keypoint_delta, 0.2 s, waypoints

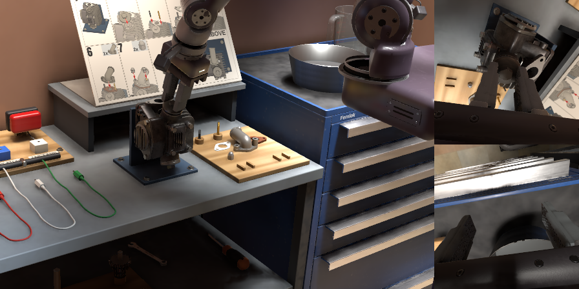R 442 481 1700, 0 100 0, -80 0 -59, 94. L -59 519 1422, -19 94 27, -71 -32 62, 26. Base. Camera 703, 2 40 92, 100 -6 0

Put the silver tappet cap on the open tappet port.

R499500500 L500502500500499500500499501 B500500500
